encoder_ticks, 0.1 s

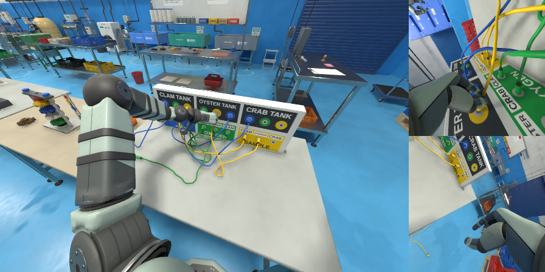R joints 170 -14 -38 113 -47 -24 -25, 470 -274 1077, 8 -19 -98, 90 43 -1, 11, tips 13 23 104, 13 56 105, 5 36 62, -9 34 55. L joints 144 35 -14 95 -44 -4 -117, 620 338 967, 84 14 -53, -22 97 -8, 0, tips 13 -30 105, 13 -47 105, 6 -38 52, -8 -36 47. Torso joints 628. Base. Head 35 41. Camera 122 50 1369, 61 43 -66, 57 -82 0
3977,1887,1610,3330,1513,1775,1762,11,13,23,104,13,56,105,5,36,62,-9,34,55,3681,2446,1885,3124,1552,2004,714,0,13,-30,105,13,-47,105,6,-38,52,-8,-36,47,628,0,0,2048,2446,2519

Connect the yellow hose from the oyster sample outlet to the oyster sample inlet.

3976,1888,1611,3329,1514,1775,1763,11,12,22,104,12,56,105,5,36,63,-9,34,55,3696,2427,1889,3098,1586,1955,791,0,13,-43,100,15,-34,100,6,-37,53,-8,-36,47,628,0,0,2048,2446,2519
